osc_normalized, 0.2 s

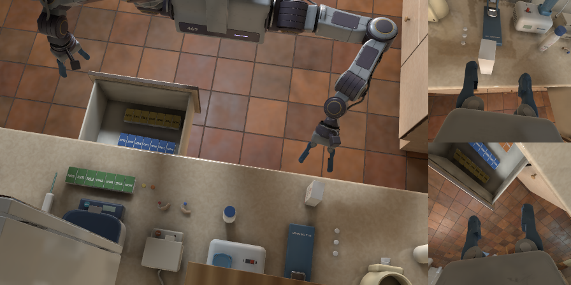R 302 -403 468, 10 2 -99, 83 -55 7, 72. L 458 358 371, 82 -13 -55, -18 -98 -4, 72. Base. Camera 857 136 1602, -32 -7 -95, -17 98 -1

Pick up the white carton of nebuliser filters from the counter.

[0.000, 0.000, 0.000, 0.000, 0.000, 0.000, -1.00, -0.029, 0.020, -0.073, -0.038, -0.007, 0.075, -1.00, 0.000, 0.000, 0.000]
